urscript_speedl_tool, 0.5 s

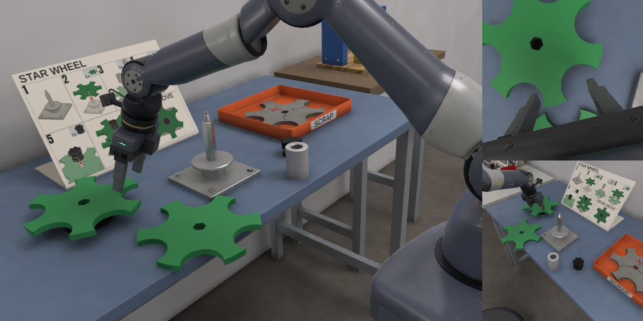R -268 422 847, -35 93 11, 28 -1 96, 72. Base. Camera 519, -4 43 90, 100 9 0

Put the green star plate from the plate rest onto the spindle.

speedl(in_tool([-0.011, -0.040, 0.033, 0.03, 0.01, -0.07]), a=5)
rq_move(89)
set_base([0.000, 0.000, 0.000])
